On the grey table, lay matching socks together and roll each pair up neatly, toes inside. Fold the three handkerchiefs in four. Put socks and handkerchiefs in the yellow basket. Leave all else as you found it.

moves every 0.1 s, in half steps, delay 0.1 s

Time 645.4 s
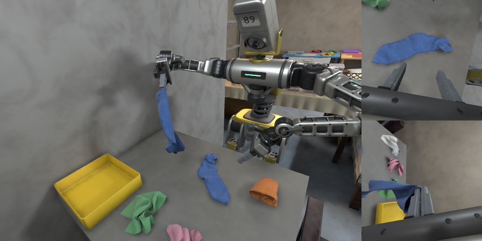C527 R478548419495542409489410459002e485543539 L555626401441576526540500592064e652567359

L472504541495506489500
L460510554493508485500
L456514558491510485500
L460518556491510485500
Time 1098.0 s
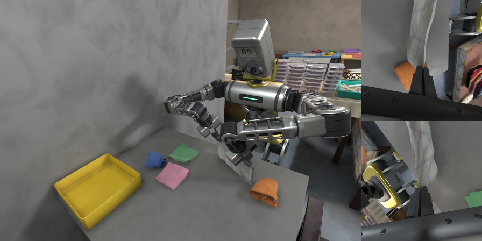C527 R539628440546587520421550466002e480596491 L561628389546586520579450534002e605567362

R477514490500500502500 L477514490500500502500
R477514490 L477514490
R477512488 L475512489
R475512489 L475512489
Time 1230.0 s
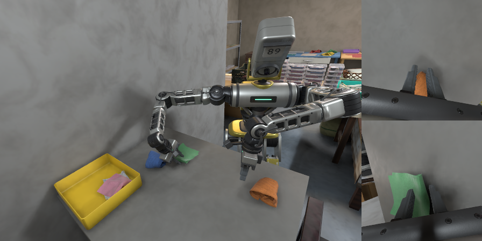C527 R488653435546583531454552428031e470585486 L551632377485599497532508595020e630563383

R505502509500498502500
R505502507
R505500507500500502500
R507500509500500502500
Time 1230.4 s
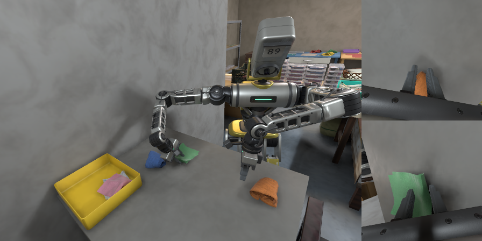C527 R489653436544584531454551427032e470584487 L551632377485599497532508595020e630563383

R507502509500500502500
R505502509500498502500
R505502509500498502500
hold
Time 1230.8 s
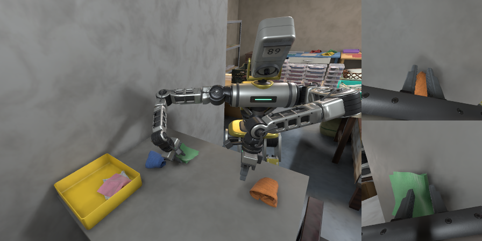C527 R490653438543585531454550427032e470582489 L551632377485599497532508595020e630563383

R504500504
R502500502502500500500
hold
R500500500
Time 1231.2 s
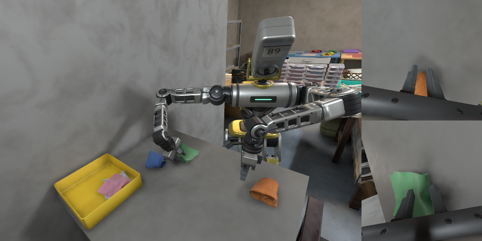C527 R491653439542585531453549427032e470582489 L551632377485599497532508595020e630563383

hold
R500500500498500500508
R498500500498500502500
R496502496493500505500
R495502493489498509500
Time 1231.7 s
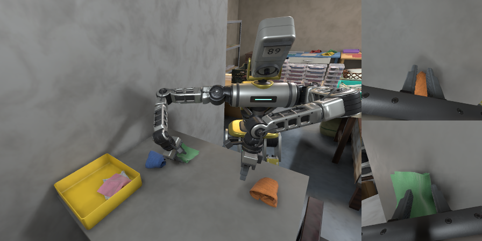C527 R491653439542586531453549427039e470581490 L551632377485599496532508595020e630563383

R495500493485498513500
R498500498483500512500
R502500500483500512500
R502502502483500512500
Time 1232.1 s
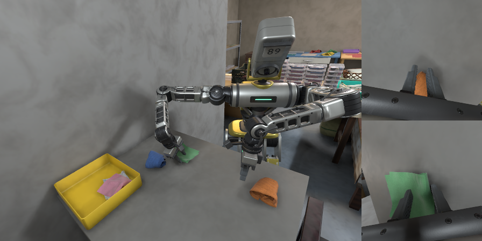C527 R490653438534591522450538422039e471578493 L551632377485599497532508595020e630563383

R502502504483500512500
R502502504483500512500
R502502502483500512500
R502504502483500514500
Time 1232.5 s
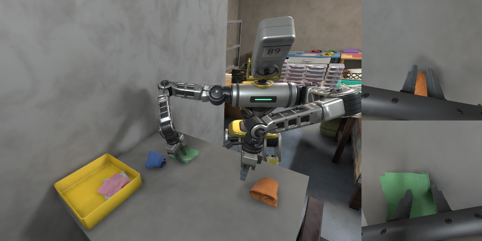C527 R491653439527596512448525418039e473571499 L551632377485599497532508595020e630563383

R502506502484500515500
R502504500489498509500
R500502500493500505500
hold
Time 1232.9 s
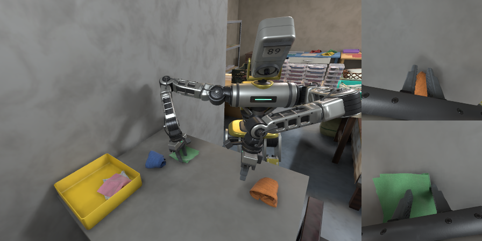C527 R491654439517599500446509416039e475566503 L551632377485599497532508595020e630563383

hold
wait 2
R500502500
hold
R500504500
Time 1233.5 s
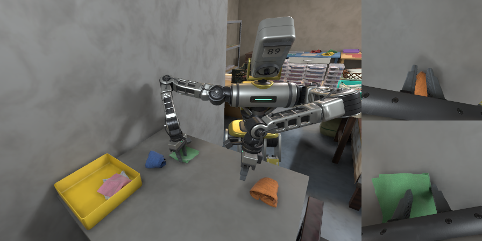C527 R491655439516599498446507416039e476566503 L551632377485599497532508595020e630563383

R500504500
R500504500
R500504500
R500506500
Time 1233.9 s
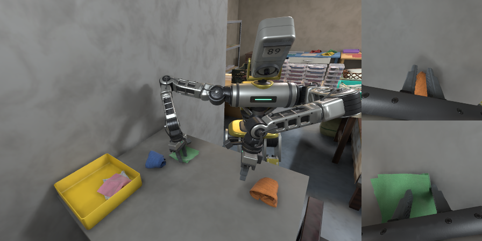C527 R491655439516599498446507416039e475566503 L551632377485599497532508595020e630563383

hold
R500504500
R500500500
hold
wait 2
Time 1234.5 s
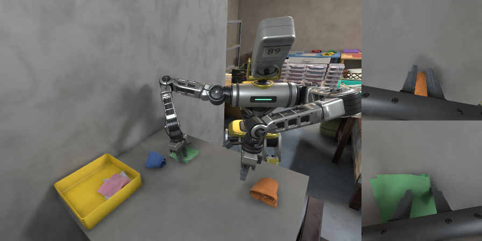C527 R491656439516599498446507416039e475566503 L551632377485599497532508595020e630563383

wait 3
R500500500498498502500
hold
R500502502
R500502500498500500500
R502502500498500502500
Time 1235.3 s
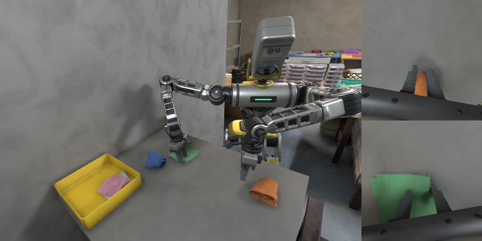C527 R491656439515599497447506415039e475566503 L551632377485599497532508595020e630563383

R502502502498500502500
R502500502498500502500
R502500502
R502500504
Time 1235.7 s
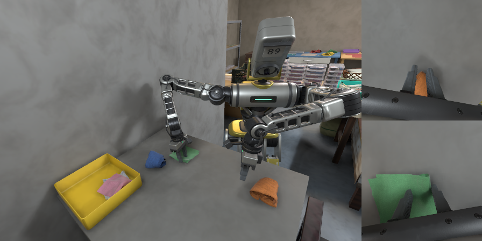C527 R491656439514599496447504415039e476565503 L551632377485599497532508595020e630563383

R503500506
R503500506
R504500504
hold
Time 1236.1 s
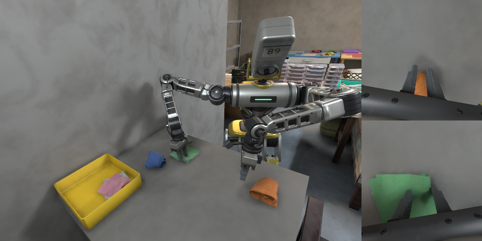C527 R492656440513599495447503415039e476564504 L551632377485599497532508595020e630563383

R502502502
hold
hold
hold
R500500500500500500497
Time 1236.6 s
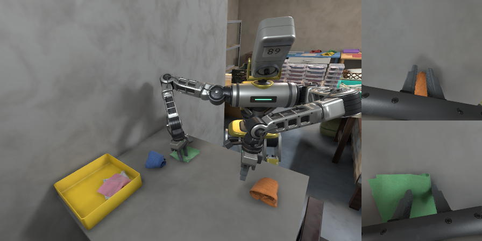C527 R492656441513599495447503415039e477564504 L551632377485599497532508595020e630563383

R502500502498500500496
R502500504496500502500
R504500504494500503497
R504500504493502505500
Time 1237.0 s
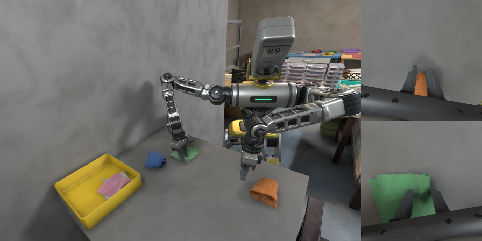C527 R493656441512599493447501415033e477563505 L551632377485599497532508595020e630563383

R504500504491502505497
R502500504
R502502504498500502497
hold
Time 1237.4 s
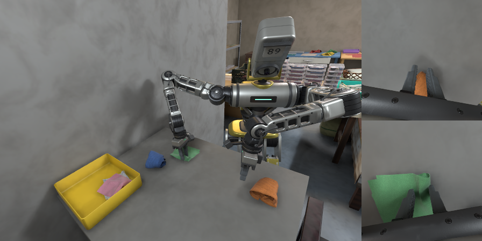C527 R493656442510599489446496416027e479561507 L551632377485599497532508595020e630563383

R500502500498500500497
hold
R498502498500500500500
hold
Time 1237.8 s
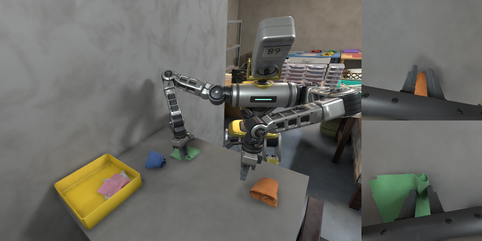C527 R493656442509599488446495416024e479560507 L551632377485599497532508595020e630563383

hold
R500502500
R500502500500500500503
hold
R500502500502500498497
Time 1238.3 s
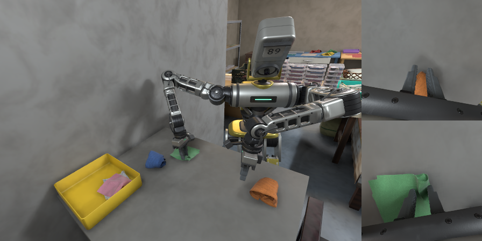C527 R493656442509599488446495416024e479560507 L551632377485599497532508595020e630563383

R500502500504500496500
R500504500506500497500
hold
R500502500502500498500
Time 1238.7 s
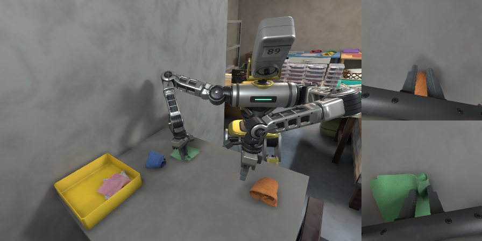C527 R493656442511599491446498416024e478561506 L551632377485599497532508595020e630563383

R500502500502500498500
R500504500502498500503
hold
R500502500500500500500
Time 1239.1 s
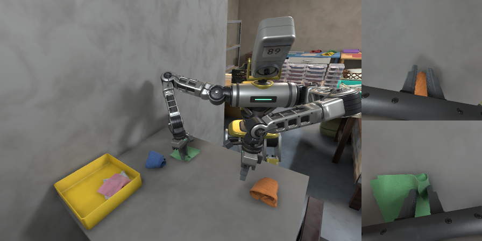C527 R493656442512599493446500416026e478562506 L551632377485599497532508595020e630563383

R498502500500500498497
hold
R500504500500500500500
hold
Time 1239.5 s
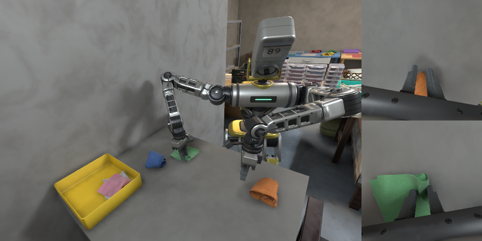C527 R493656442512599493447501415024e478562506 L551632377485599497532508595020e630563383

hold
R500502500500500500496
R500504500
R500504500500500500496
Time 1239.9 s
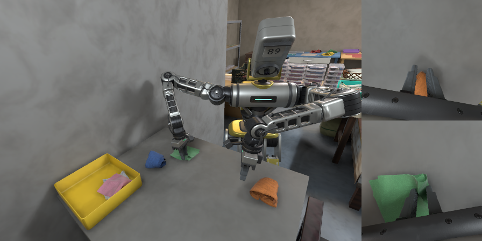C527 R493656442512599493446500416020e478562506 L551632377485599497532508595020e630563383

hold
R500504502500500500496
hold
R502506502502500498497
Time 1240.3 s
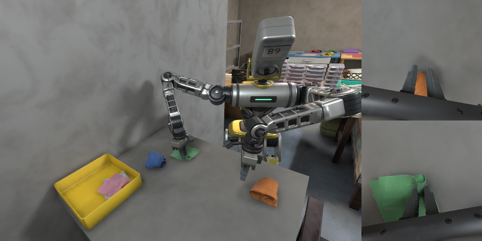C527 R493656442512599492446500416013e478562506 L551632377485599497532508595020e630563383

hold
R500506502500500500497
R500506502500500500500
R502506502502500500497
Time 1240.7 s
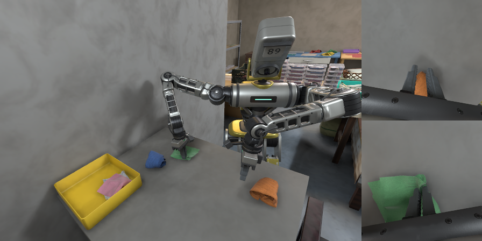C527 R493656442512599492446500416005e478562506 L551632377485599497532508595020e630563383

hold
hold
R502504502500500498500
hold
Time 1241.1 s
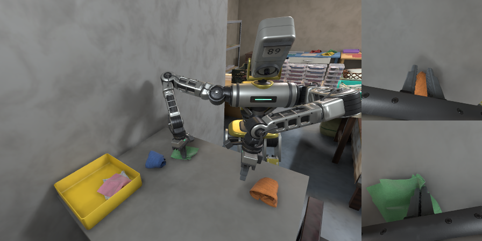C527 R493656442511599493446500416002e478562506 L551632377485599497532508595020e630563383

R500506502500500500505
hold
hold
hold
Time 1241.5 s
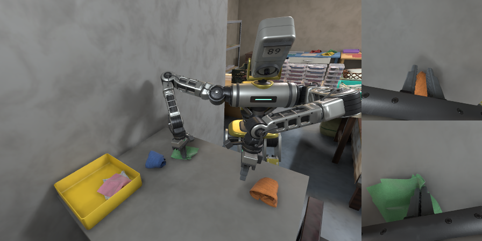C527 R493656442512599492446500416002e478562506 L551632377485599497532508595020e630563383

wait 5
R500504502
hold
R500506500
hold
hold
R500506502500500498518
hold
R500504500
R500504500
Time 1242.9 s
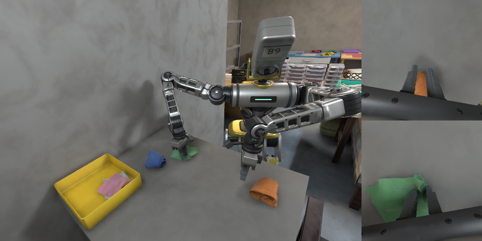C527 R493656442512599493446500416020e478562506 L551632377485599497532508595020e630563383

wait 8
R500506500500500500516
hold
R500504500
hold
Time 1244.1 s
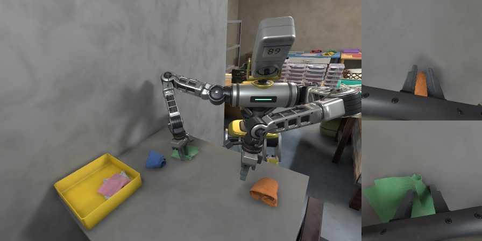C527 R493656442512599493446500416035e478562506 L551632377485599497532508595020e630563383

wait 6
R500500500
hold
R502498500
R504494500
R504494498
R506496499500502502500
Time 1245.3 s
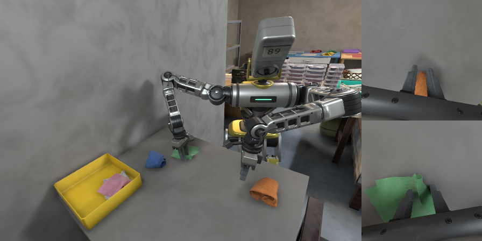C527 R494655442512599493446500416036e478561506 L551632377485599497532508595020e630563383

R508498497500504502500
R510498497500504500500
R510500497500504500500
R510500497500504500500
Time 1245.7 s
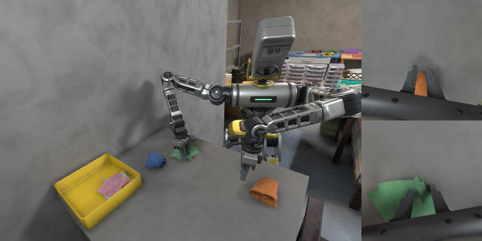C527 R496655442511599492444500417036e478562506 L551632377485599497532508595020e630563383

R510502499500504500500
R508504499
R504504500
R502504500
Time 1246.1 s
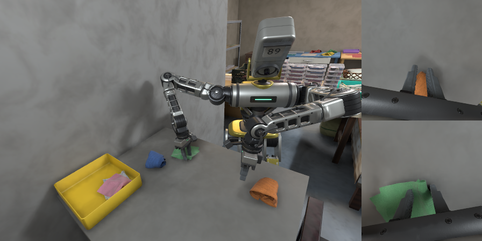C527 R497655441511599492442500418036e477562505 L551632377485599497532508595020e630563383

hold
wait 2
R500500500500500500497
hold
R500500500500500500497
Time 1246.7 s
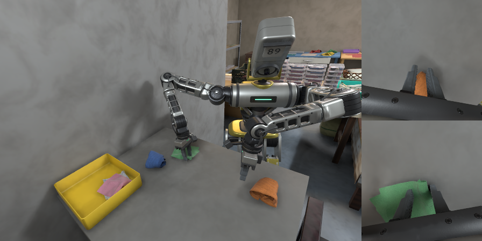C527 R498656442511599492442500418036e477562505 L551632377485599497532508595020e630563383

R500500500500500500497
R500500500500500500497
R500500500500500500497
R500500500500500500497
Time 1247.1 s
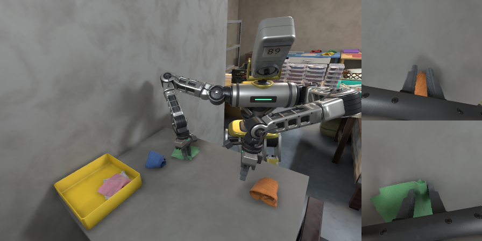C527 R498656442511599492442500418028e477562505 L551632377485599497532508595020e630563383

R500500500500500500497
R500500500500500500497
R500500500500500500497
R500500500500500500497
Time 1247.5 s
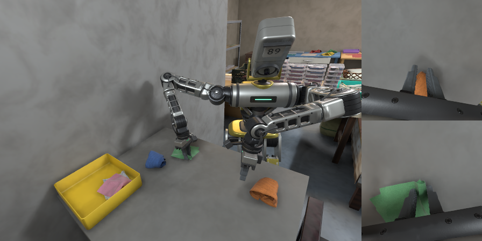C527 R498656442511599492442500418022e477562505 L551632377485599497532508595020e630563383

R500500500500500500497
R498500500500500500497
R498500500500500500497
R500500500500500500497
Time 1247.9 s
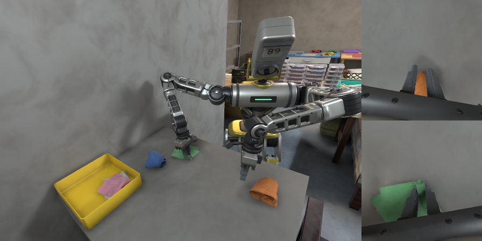C527 R498656442511599492442500418016e477562505 L551632377485599497532508595020e630563383

R500500500500500500497
R500500500500500500497
R500500500500500500497
R500500500500500500497
